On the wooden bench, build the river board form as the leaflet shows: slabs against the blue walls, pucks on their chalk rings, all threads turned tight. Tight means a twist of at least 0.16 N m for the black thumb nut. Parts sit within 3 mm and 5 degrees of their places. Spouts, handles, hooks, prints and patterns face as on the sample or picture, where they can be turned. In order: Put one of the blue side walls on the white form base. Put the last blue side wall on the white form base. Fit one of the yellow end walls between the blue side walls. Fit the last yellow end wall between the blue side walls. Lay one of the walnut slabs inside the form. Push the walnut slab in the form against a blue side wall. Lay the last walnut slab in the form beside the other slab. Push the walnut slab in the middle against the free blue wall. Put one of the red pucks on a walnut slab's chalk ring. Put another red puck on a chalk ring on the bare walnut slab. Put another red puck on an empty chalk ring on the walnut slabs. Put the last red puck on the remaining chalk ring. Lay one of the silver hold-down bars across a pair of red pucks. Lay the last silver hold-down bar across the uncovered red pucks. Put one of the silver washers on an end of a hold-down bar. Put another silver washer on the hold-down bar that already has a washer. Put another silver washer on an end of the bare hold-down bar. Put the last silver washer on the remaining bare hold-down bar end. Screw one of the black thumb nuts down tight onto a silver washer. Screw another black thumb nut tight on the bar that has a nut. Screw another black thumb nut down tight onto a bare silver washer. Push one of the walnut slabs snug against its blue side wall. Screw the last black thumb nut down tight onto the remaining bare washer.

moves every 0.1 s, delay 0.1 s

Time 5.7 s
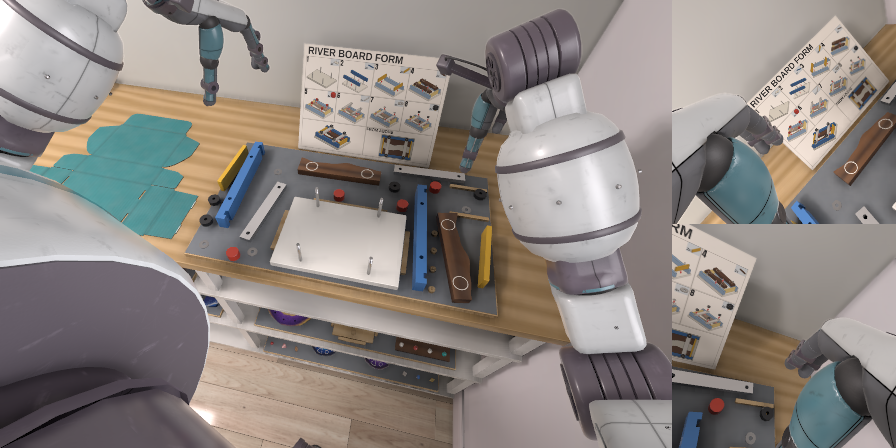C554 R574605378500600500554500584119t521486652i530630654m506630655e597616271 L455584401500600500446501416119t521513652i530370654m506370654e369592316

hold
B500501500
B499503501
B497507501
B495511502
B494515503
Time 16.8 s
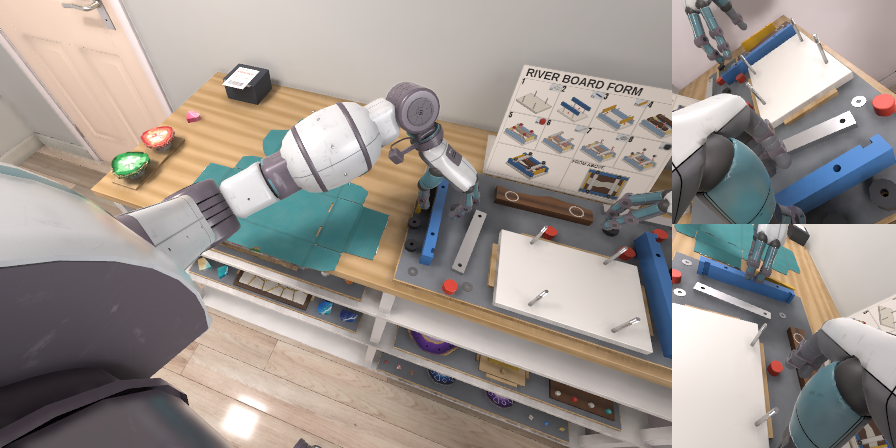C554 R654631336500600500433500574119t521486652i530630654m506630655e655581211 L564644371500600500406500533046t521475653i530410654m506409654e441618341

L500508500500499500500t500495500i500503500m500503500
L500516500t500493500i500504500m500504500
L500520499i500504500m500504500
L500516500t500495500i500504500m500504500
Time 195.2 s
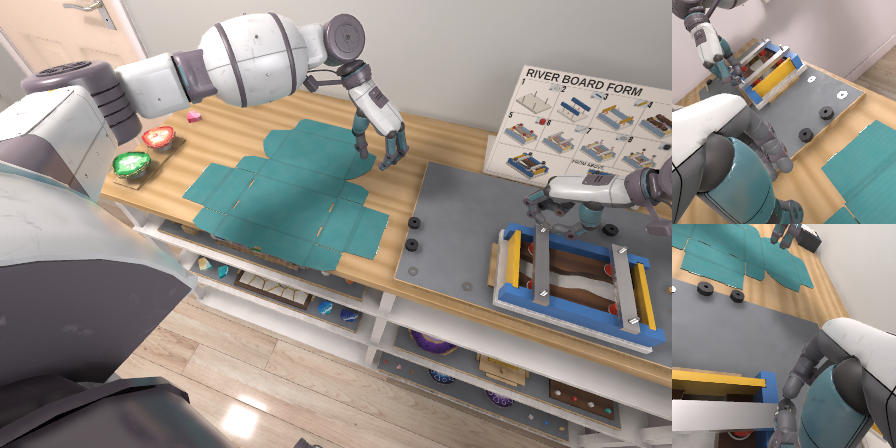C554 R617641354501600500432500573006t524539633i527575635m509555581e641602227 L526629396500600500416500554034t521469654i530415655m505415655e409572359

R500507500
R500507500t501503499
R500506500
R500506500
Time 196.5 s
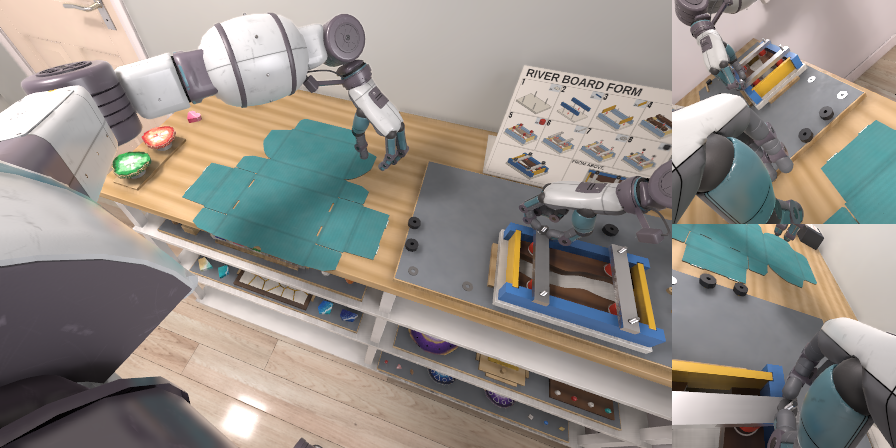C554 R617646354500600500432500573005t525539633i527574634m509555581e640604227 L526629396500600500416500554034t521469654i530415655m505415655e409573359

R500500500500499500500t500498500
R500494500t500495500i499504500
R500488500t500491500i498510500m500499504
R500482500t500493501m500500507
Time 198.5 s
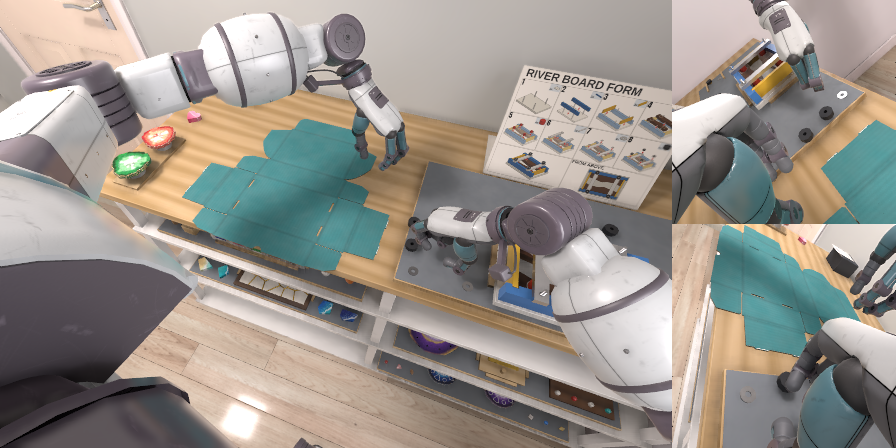C554 R556651339500600500432500574019t524531634i525585635m509554593e628619226 L526629396500600500416500554034t521469654i530415655m505415655e409572359

R486518496
R494510498
hold
hold
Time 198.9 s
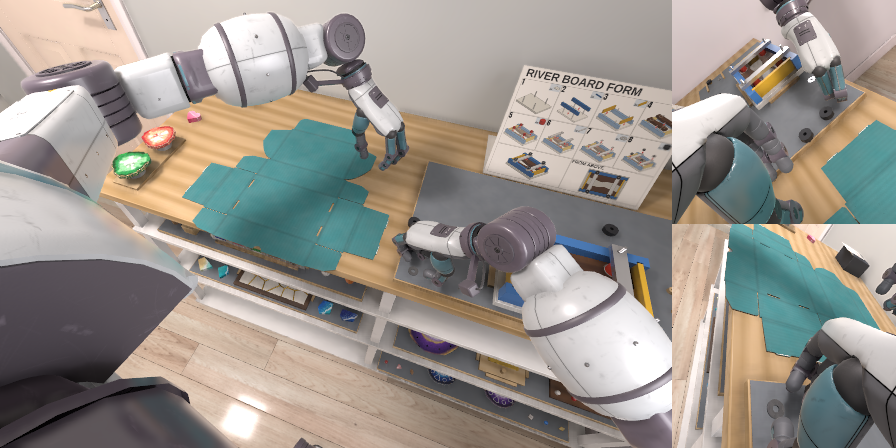C554 R549658337500600500432500574019t524531634i525585635m509554593e623624225 L526629396500600500416500554034t521469654i530415655m505415655e409572359

R498506500500501500500
R496511500t500501500i500499500
R496513500
R498510501
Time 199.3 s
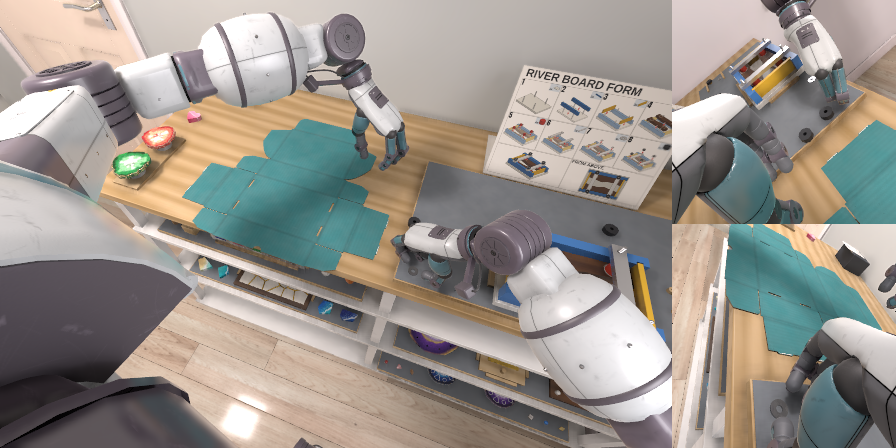C554 R548660337500600500433500574018t524531634i525585635m509554593e622625224 L526629396500600500416500554034t521469654i530415655m505415655e409573359

R500507500
R500503500
hold
hold
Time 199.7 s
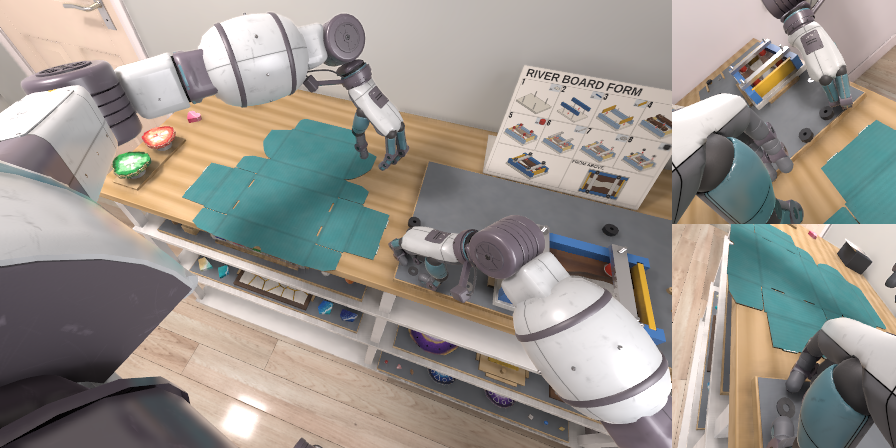C554 R548663338500600500433500574017t525532634i525585635m509554593e622625224 L526629396500600500416500554034t521469654i530415655m505415655e409572359

Rt499503500i500497500
Rt500504500i501495500
hold
Rt500503500i500495501
Ri500496501
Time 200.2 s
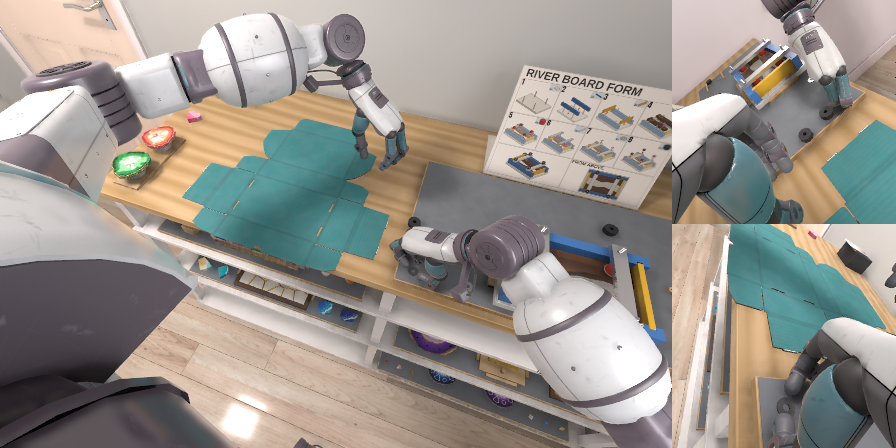C554 R548663338500600500433500574012t524535634i526580635m509554593e622625224 L526629396500600500416500554034t521469654i530415655m505415655e409573359

Ri501495500
Rt500502500i501495500
Rt500503500i501495500
Rt500503500i500495500
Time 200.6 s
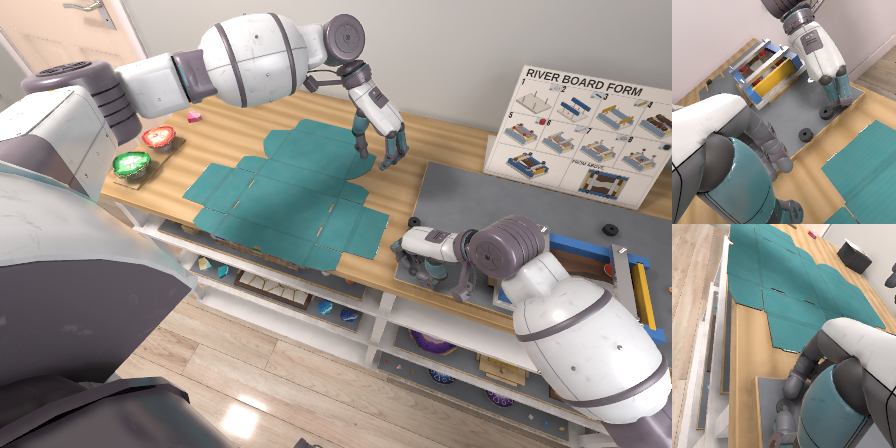C554 R548663338500600500433500574007t524538634i527575635m509554593e622625224 L526629396500600500416500554034t521469654i530415655m505415655e409573359

Rt500500499i500499499
Rt500502498i500497498m500500498
Rt501503498m500499496
Rt501504498i501496499
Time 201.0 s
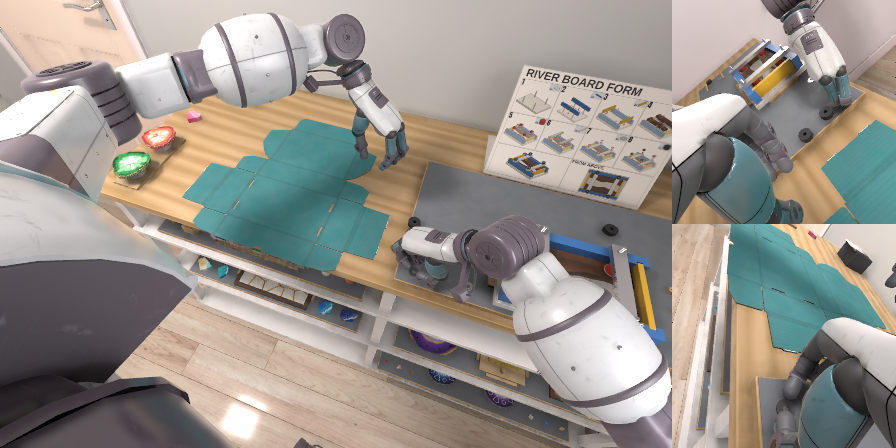C554 R548663338500600500433500574007t524538633i527575635m509554592e622625224 L526629396500600500416500554034t521469654i530415655m505415655e409573359

Rm500500496
Rm500500496
Rm500500496
Rt500504499m500500496
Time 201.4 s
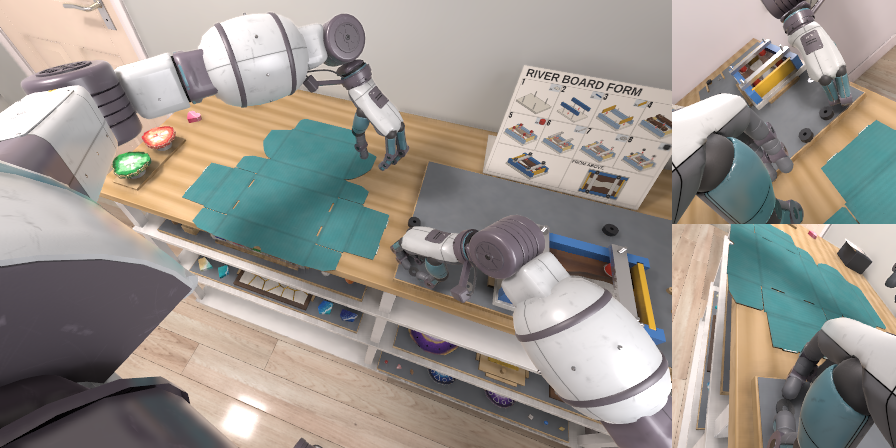C554 R548663338500600500433500574006t525538633i527575635m509554587e622625224 L526629396500600500416500554034t521469654i530415655m505415655e409572359

R500499500
R500496500m500501497
R501492500
R505485498500501500500m500501498
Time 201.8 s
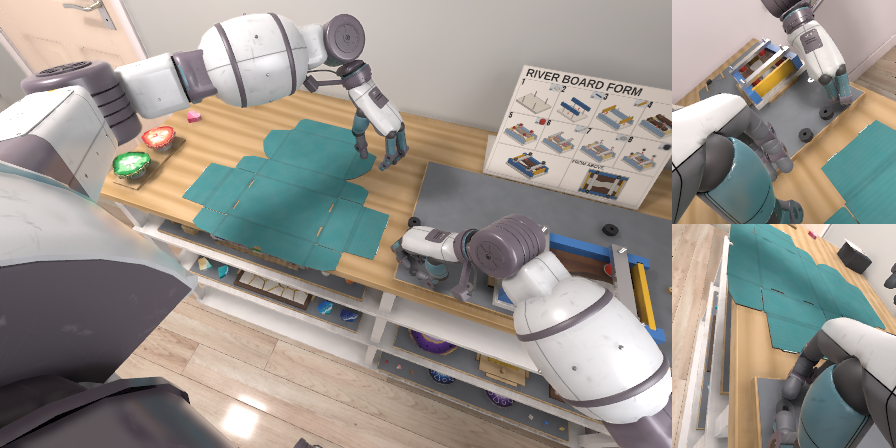C554 R548662337500600500433500574006t524538634i527575636m509554582e622625224 L526629396500600500416500554034t521469654i530415655m505415655e409573359

R512480495500503500500t500502499i500497499m500501500
R525474490500507500500m500500502
R537471486500510500500
R545470483500512500500m500499502
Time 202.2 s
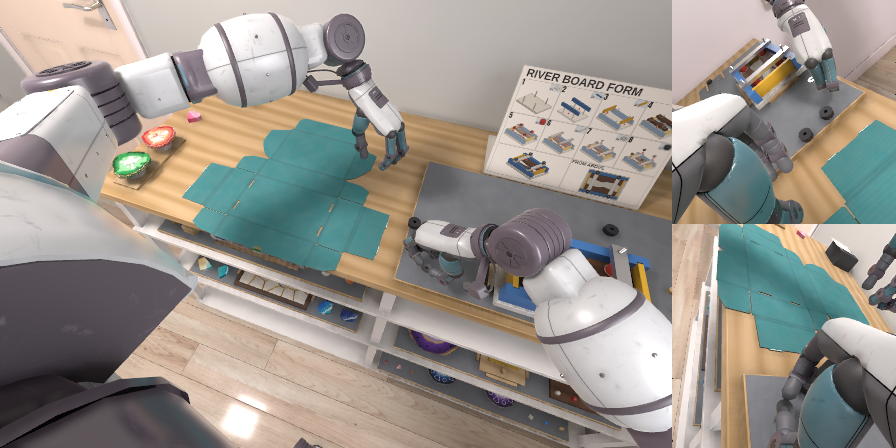C554 R555653335500600500438500578007t524537634i527574636m509555583e626623221 L526629396500600500416500554034t521469654i530415655m505415655e409572359

R548472481500512500500
R550476480500513500500t500503499m500500501
R552479480500514500500
R553485480499514500500t500505498i501496498m500501499
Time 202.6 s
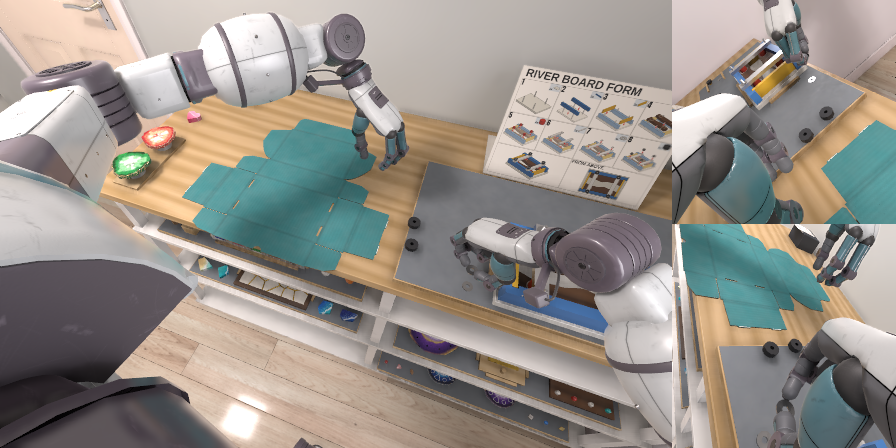C554 R574642328500600501453499588007t524537634i527574636m509554584e635616209 L526629396500600500416500554034t521469654i530415655m505415655e409572359

R554490480499514500500m500501498
R550496481499513500500
R544498483500512499500t500504499i500497499
R533500487500509499500m500499501
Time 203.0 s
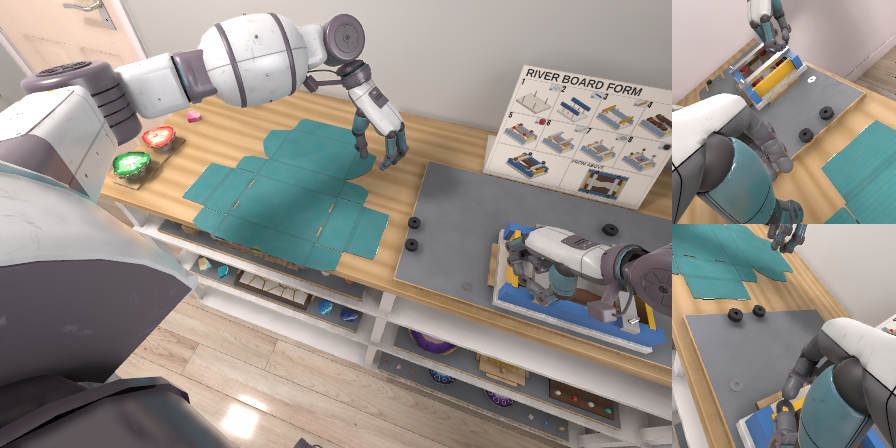C554 R595638320500600500470500595007t524538634i527574636m509555583e642608193 L526629396500600500416500554034t521469654i530415655m505415655e409573359

R524501491500506499500m500499502
R513504496500504500500t501503499
R505506499
R501505500
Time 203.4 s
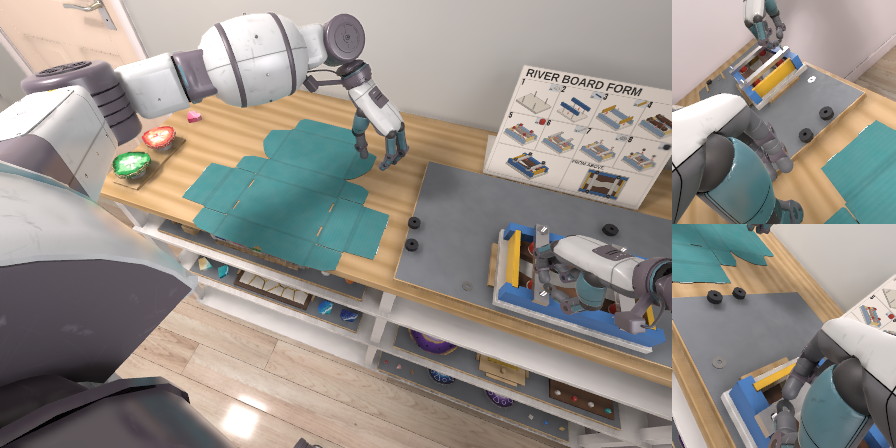C554 R603639317500600500478500598006t524538634i526574636m509554584e644604185 L526629396500600500416500554034t521469654i530415655m505415655e409572359

hold
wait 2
R500501500
R500502501499500500500
R500503501
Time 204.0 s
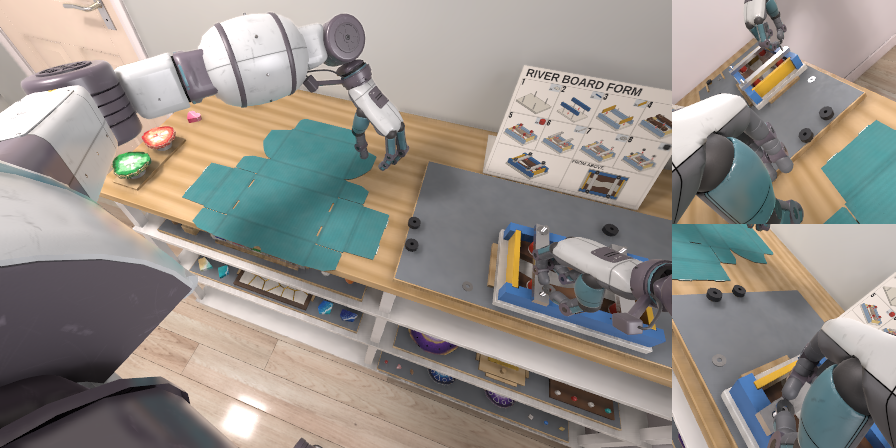C554 R604640317500600500478500598006t524538634i526574636m509554584e643604185 L526629396500600500416500554034t521469654i530415655m505415655e409572359

R500504501499500500500
R500506500
R500506500
R500506500
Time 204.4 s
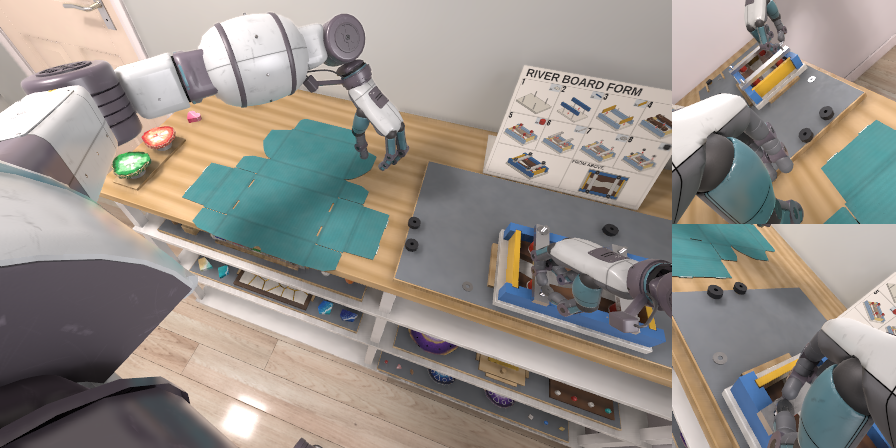C554 R604642317500600499478501598006t524538634i526574636m509554584e643605185 L526629396500600500416500554034t521469654i530415655m505415655e409572359

R500506500
R500507500
R500506500
R500506500
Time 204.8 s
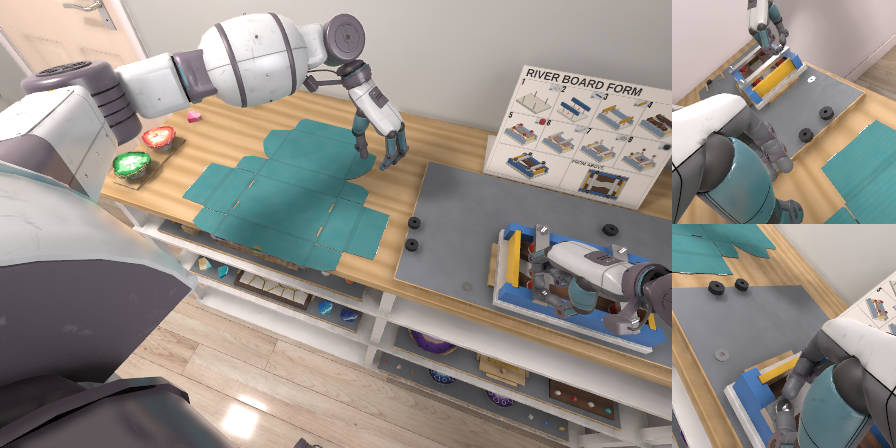C554 R604644317500600499478501598006t524538634i526574636m509554584e642606185 L526629396500600500416500554034t521469654i530415655m505415655e409572359

R500505500
hold
hold
R500501500t500502499i500498499
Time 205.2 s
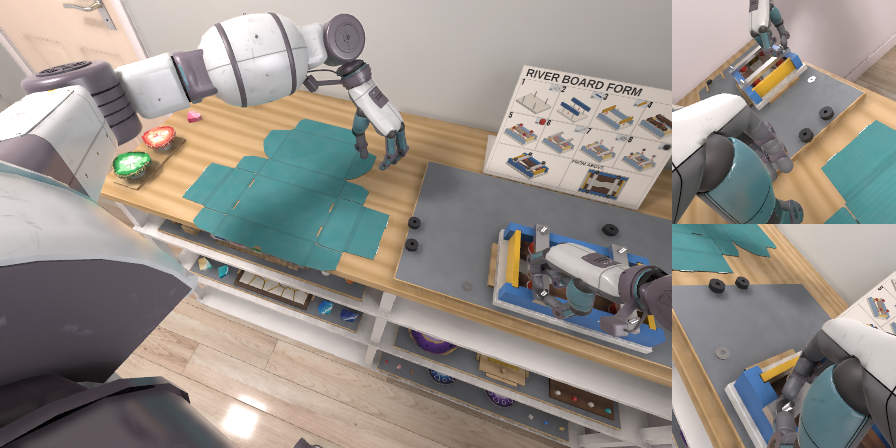C554 R604646317500600499478501598007t524537634i527574636m509554584e642606185 L526629396500600500416500554034t521469654i530415655m505415655e409573359

R500501500500499500500t500501500i500499500
Rt500499500i500501500
hold
Rt500498500i500502500
R500499500i500502500
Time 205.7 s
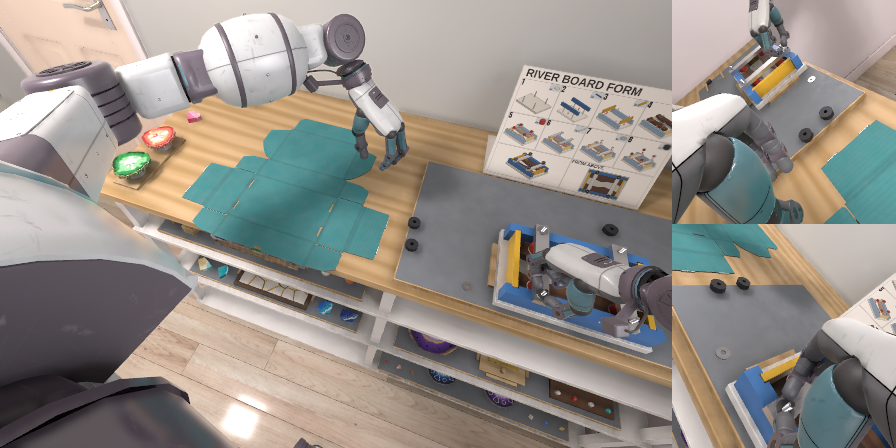C554 R604646317500600499478501597007t524537634i527574635m509554584e642606185 L526629396500600500416500554034t521469654i530415655m505415655e409573359

R500494500t500495500i499505500
R500487500t500492500i498510500m500500503
R500482500t500494500i499509500m500500506
R499482500t500499499i499505500m500500506
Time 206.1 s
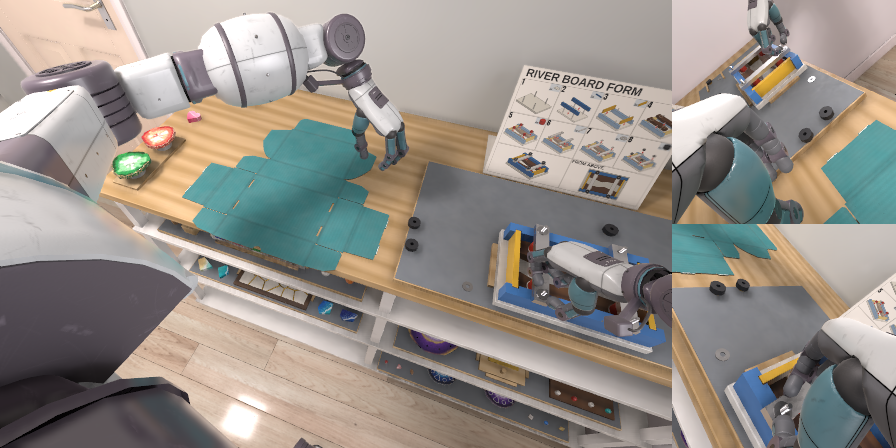C554 R603643317500600499477501597015t524532634i526580635m509554585e643605185 L526629396500600500416500554034t521469654i530415655m505415655e409572359

R493488503500502500500m500500505
R484496507500505500500
R469503512500509500500
R458507516500512500500m500500501
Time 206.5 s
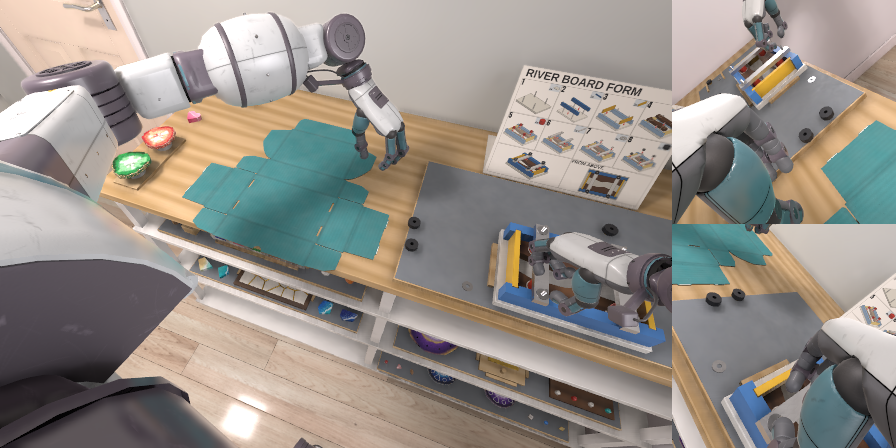C554 R601638318500600499481501598018t524531633i525585635m509554592e643606188 L526629396500600500416500554034t521469654i530415655m505415655e409573359

R454518518500513499500
R457530517500512499500
R465536513500509499500
R475535509501507500500
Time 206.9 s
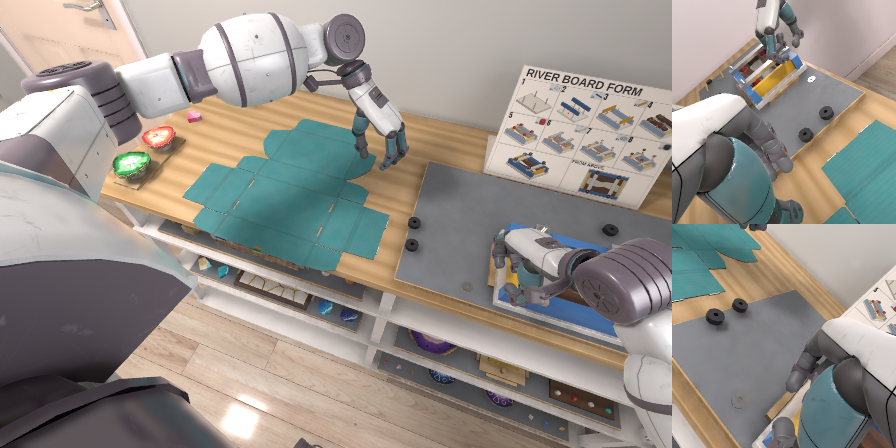C554 R584645325500600499497501600018t524531633i525585635m509554593e632619199 L526629396500600500416500554034t521469654i530415655m505415655e409572359

R487528505501504500500
R494521502
R499510500
hold
